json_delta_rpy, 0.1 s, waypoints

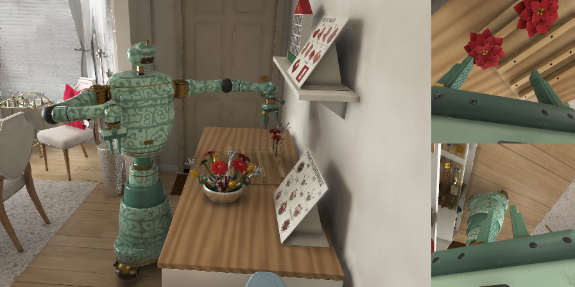R 393 -241 1046, 0 1 -100, 7 -100 -1, 25. L 318 740 1050, 13 -2 -99, 22 -97 5, 100. Base. Camera 2014 -561 1691, -82 44 -35, 47 88 2

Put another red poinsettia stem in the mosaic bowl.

{"right": {"position": {"x": -0.1, "y": 0.0, "z": 0.2}, "rotation": {"roll": -0.1, "pitch": 0.0, "yaw": 0.1}}, "left": {"position": {"x": -13.7, "y": 28.4, "z": -8.1}, "rotation": {"roll": 5.5, "pitch": -8.5, "yaw": 2.5}}, "base": {"forward": 0.1, "left": -0.1, "turn_left": 0.0}}
